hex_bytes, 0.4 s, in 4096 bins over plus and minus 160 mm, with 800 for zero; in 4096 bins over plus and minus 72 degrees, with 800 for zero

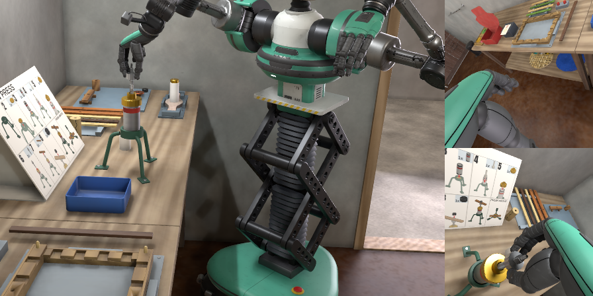R -241 373 1565, -1 100 -1, -73 0 68, 23, tips 14 26 124, 24 64 126, 6 63 126, -10 43 56, -22 42 51. L 323 274 1328, 0 100 0, 65 0 76, 96, tips 15 12 123, 21 -106 124, 4 -106 125, -13 -107 122, -28 -104 102. Base. Camera 1472, 2 35 94, 100 -5 0

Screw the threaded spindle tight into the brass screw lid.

7F47FB8048037FD8E5EBB8108028028017EF7FB800800800800800800800800800800800800800800800000800800800800800800800800800800800800800800800800800800
